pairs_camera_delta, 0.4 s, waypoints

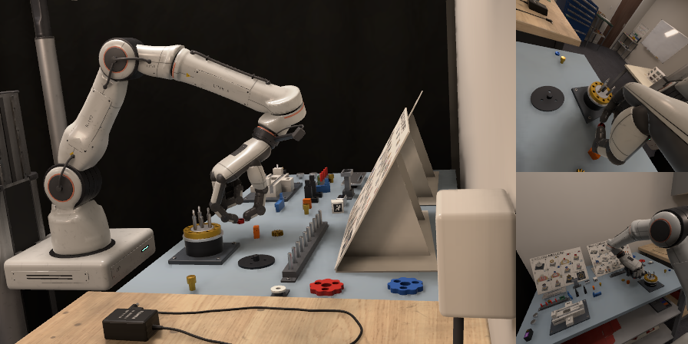R -42 116 1405, 6 98 18, -94 11 -31, 2, tips 24 48 155, 26 81 157, 9 62 93, -14 58 84, -31 58 75. Base. Camera 424, -9 -98 -19

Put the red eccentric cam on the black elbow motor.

position x=-29 y=-92 z=-38 rotation rx=-3.1 ry=-31.2 rz=-6.0 grip=-2 thumb thumb_x=+1 thumb_y=+9 thumb_z=-4 index index_x=+2 index_y=-8 index_z=-4 middle middle_x=+0 middle_y=+3 middle_z=-4 ring ring_x=-1 ring_y=+3 ring_z=-4 little little_x=+0 little_y=+1 little_z=-3 | base forward=-1 left=+0 turn_left=+0.0
